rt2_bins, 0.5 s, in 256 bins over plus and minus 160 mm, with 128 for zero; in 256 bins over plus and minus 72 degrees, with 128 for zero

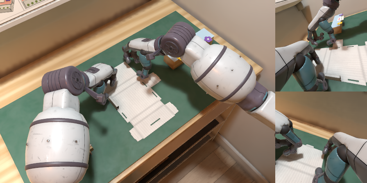R 776 -137 844, 5 30 -95, 100 -3 4, 33, tips 26 21 135, 24 93 137, 9 54 93. L 744 -2 849, -6 -12 -99, -54 84 -7, 17, tips 24 -32 133, 25 -84 135, 9 -54 93. Base. Camera 301 190 1579, 44 -31 -84, -61 -79 -2

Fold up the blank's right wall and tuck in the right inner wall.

0 78 90 136 119 128 128 177 125 125 134 127 131 134 128 128 128 155 119 128 120 140 184 210 128 130 128 128 126 128 128 128 128 128 128 128
